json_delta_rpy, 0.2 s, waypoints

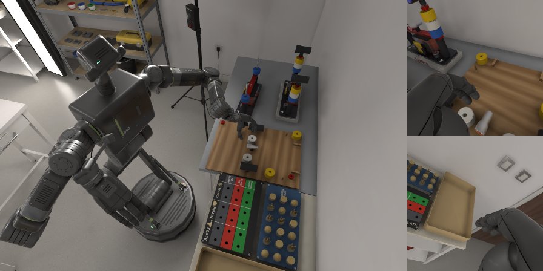R 381 -307 449, 0 0 -100, 100 0 0, 96, tips 15 -12 123, 21 106 124, 4 106 125, -13 107 122, -28 104 102. L 493 316 174, 39 -16 -91, -39 -92 0, 64, tips 15 -7 125, 24 -86 125, 6 -86 125, -10 -40 66, -21 -39 60. Base. Camera 743 -402 1126, -36 50 -79, 84 54 -5

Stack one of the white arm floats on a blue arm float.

{"right": {"position": {"x": 0.0, "y": 0.0, "z": 0.1}}, "left": {"position": {"x": 9.9, "y": -24.3, "z": -38.9}, "rotation": {"roll": -0.2, "pitch": -0.4, "yaw": -4.5}, "thumb": {"thumb_x": 0.1, "thumb_y": -0.4, "thumb_z": 0.0}, "index": {"index_x": -0.1, "index_y": 0.0, "index_z": 0.0}, "middle": {"middle_x": 0.0, "middle_y": 0.5, "middle_z": 0.0}, "ring": {"ring_x": 0.0, "ring_y": -0.2, "ring_z": -0.8}, "little": {"little_x": 0.6, "little_y": 0.0, "little_z": -0.5}}}
